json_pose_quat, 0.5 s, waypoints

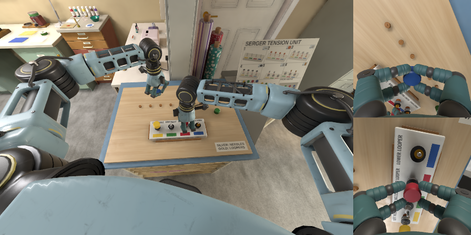R 403 57 76, 0 0 -100, -88 -47 0, 20, tips 19 -18 109, 19 18 109, -19 19 109, -19 -19 109. L 523 228 115, 0 0 -100, 95 -32 0, 3, tips 19 10 107, 19 -10 107, -19 -11 107, -19 10 107. Base. Head 15 57. Camera 123 20 563, 53 14 -84, 26 -96 0
{"right": {"position": [0.403, 0.057, 0.076], "rotation": [0.001, 0.858, -0.513, -0.002], "gripper": 0.020, "thumb": [0.019, -0.018, 0.109], "index": [0.019, 0.018, 0.109], "middle": [-0.019, 0.019, 0.109], "ring": [-0.019, -0.019, 0.109]}, "left": {"position": [0.523, 0.228, 0.115], "rotation": [0.001, 0.812, 0.584, 0.001], "gripper": 0.003, "thumb": [0.019, 0.010, 0.107], "index": [0.019, -0.010, 0.107], "middle": [-0.019, -0.011, 0.107], "ring": [-0.019, 0.010, 0.107]}, "base": [0.000, 0.000, 0.000], "head": [0.266, 0.988]}

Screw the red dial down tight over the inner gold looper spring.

{"right": {"position": [0.403, 0.057, 0.075], "rotation": [0.000, 0.946, -0.325, -0.001], "gripper": 0.012, "thumb": [0.019, -0.015, 0.109], "index": [0.019, 0.015, 0.109], "middle": [-0.019, 0.009, 0.109], "ring": [-0.019, -0.009, 0.109]}, "left": {"gripper": 0.000, "thumb": [0.019, 0.003, 0.101], "index": [0.019, 0.001, 0.099], "middle": [-0.019, 0.002, 0.097], "ring": [-0.019, -0.002, 0.096]}}
